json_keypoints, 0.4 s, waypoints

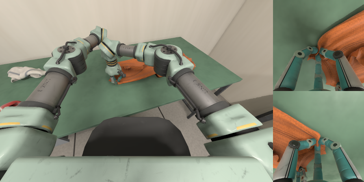R 540 143 817, 5 4 -100, -32 95 2, 3, tips 0 -15 144, 8 1 146, -6 0 147. L 712 198 817, 12 -5 -99, 31 -95 9, 4, tips 0 9 146, 10 -5 147, -8 -5 146. Base. Head 0 52. Camera 101 1 1274, 61 0 -79, 0 -100 0
{"right": {"points": [534.2, 138.0, 936.5, 543.8, 131.6, 816.5, 536.3, 153.6, 817.0], "thumb": [0.0, -15.2, 144.0], "index": [7.6, 0.6, 146.0], "middle": [-5.9, -0.3, 146.8]}, "left": {"points": [698.5, 204.6, 936.2, 716.1, 187.1, 818.2, 708.7, 209.7, 816.1], "thumb": [0.0, 9.2, 146.2], "index": [9.8, -5.3, 146.6], "middle": [-8.0, -4.9, 145.8]}, "base": [0.0, 0.0, 0.000], "head": [0.000, 0.909]}

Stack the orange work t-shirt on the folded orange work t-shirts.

{"right": {"points": [533.1, 133.8, 946.3, 550.7, 111.7, 825.8, 531.0, 169.0, 827.7], "thumb": [0.0, 11.2, 126.6], "index": [-31.0, -18.1, 107.5], "middle": [32.8, -19.2, 106.1]}, "left": {"points": [698.0, 203.2, 946.2, 723.3, 167.1, 830.3, 703.9, 226.5, 824.5], "thumb": [0.0, -22.6, 122.3], "index": [-28.1, 16.7, 108.6], "middle": [28.9, 16.2, 108.9]}, "base": [-0.1, -0.1, 0.000], "head": [-0.003, 0.908]}
